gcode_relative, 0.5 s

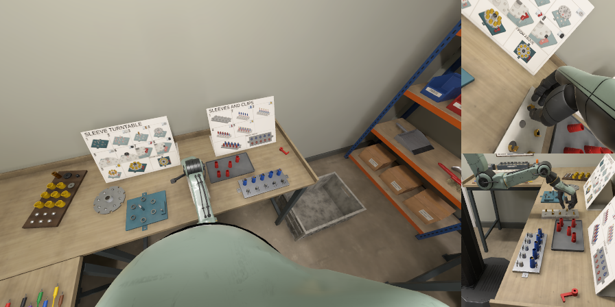R 642 42 53, 0 0 -100, 99 13 0, 16, tips 20 38 149, 31 74 150, 8 74 150, -13 49 80. Base. Head -17 52. Camera 102 -23 884, 59 -18 -79, -29 -96 0

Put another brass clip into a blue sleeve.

G91 G1 X0.9 Y1.7 Z-15.4 A0.0 B0.0 C0.0 S15.7
